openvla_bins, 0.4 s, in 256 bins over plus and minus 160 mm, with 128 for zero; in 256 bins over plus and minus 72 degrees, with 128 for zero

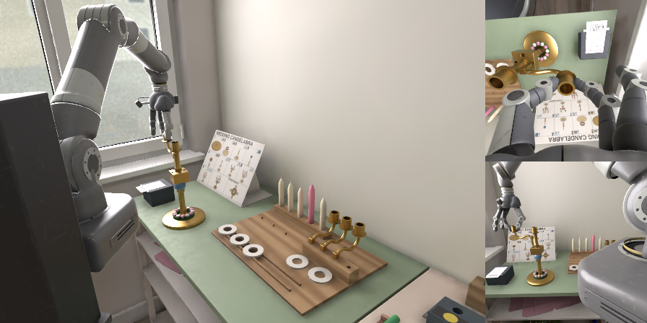R -311 -108 1326, 4 94 34, -46 -28 84, 22, tips 0 -24 175, 30 94 176, 0 22 178, -30 95 176. Base. Camera 1405, -5 -94 -33

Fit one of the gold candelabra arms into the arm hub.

128 137 131 128 126 128 12 128 128 128 128 128 128 128 128 128 128 128 128 128 128 128
